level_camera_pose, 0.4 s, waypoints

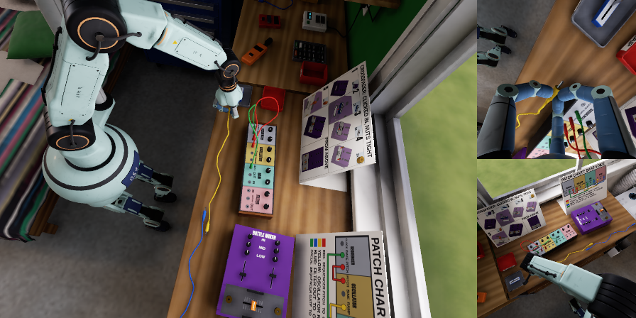R 18 777 569, 9 100 2, 99 -9 -10, 7, tips 0 -15 132, 7 7 131, -7 7 131. Base. Camera 1759, 6 90 42, 100 -6 0
R504694392509600502599491490007t500500500i500500500m500500500 B500500500

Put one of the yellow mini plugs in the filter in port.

R507706401502600500599498490000t500504498i498496498m502496497
